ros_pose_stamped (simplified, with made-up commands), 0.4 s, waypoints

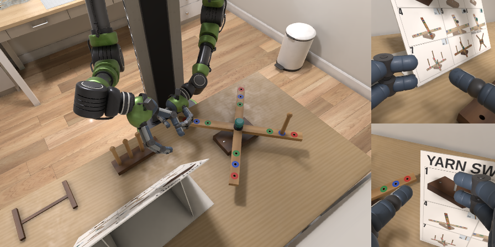R 663 -139 302, 64 51 -57, 62 -79 0, 47, tips 0 -33 146, 12 31 146, -12 32 147. L 493 -94 121, 91 -41 -5, -41 -91 -1, 31, tips 0 25 130, 12 -24 131, -12 -23 131. Base. Camera 1039 -211 874, -58 17 -80, 33 94 -4
right_pose: {position: {x: 0.6626, y: -0.1388, z: 0.3020}, orientation: {x: -0.839, y: -0.288, z: -0.435, w: 0.152}}
right_gripper: {position: 0.0468}
right_thumb: {thumb_x: 0.0000, thumb_y: -0.0325, thumb_z: 0.1456}
right_index: {index_x: 0.0115, index_y: 0.0312, index_z: 0.1465}
right_middle: {middle_x: -0.0115, middle_y: 0.0315, middle_z: 0.1465}
left_pose: {position: {x: 0.4932, y: -0.0937, z: 0.1208}, orientation: {x: 0.708, y: -0.156, z: 0.674, w: 0.141}}
left_gripper: {position: 0.0313}
left_thumb: {thumb_x: 0.0000, thumb_y: 0.0250, thumb_z: 0.1299}
left_index: {index_x: 0.0115, index_y: -0.0236, index_z: 0.1310}
left_middle: {middle_x: -0.0115, middle_y: -0.0231, middle_z: 0.1310}
base: {forward: 0.0000, left: 0.0000, turn_left: 0.000}

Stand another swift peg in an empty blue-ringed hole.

right_pose: {position: {x: 0.6626, y: -0.1394, z: 0.3019}, orientation: {x: -0.839, y: -0.288, z: -0.435, w: 0.152}}
right_gripper: {position: 0.0470}
right_thumb: {thumb_x: 0.0000, thumb_y: -0.0325, thumb_z: 0.1457}
right_index: {index_x: 0.0115, index_y: 0.0309, index_z: 0.1464}
right_middle: {middle_x: -0.0115, middle_y: 0.0316, middle_z: 0.1464}
left_pose: {position: {x: 0.4582, y: -0.2135, z: 0.1041}, orientation: {x: 0.691, y: -0.205, z: 0.665, w: 0.196}}
left_gripper: {position: 0.0320}
left_thumb: {thumb_x: 0.0000, thumb_y: 0.0251, thumb_z: 0.1300}
left_index: {index_x: 0.0115, index_y: -0.0238, index_z: 0.1312}
left_middle: {middle_x: -0.0115, middle_y: -0.0230, middle_z: 0.1311}
base: {forward: 0.0000, left: -0.0001, turn_left: 0.000}
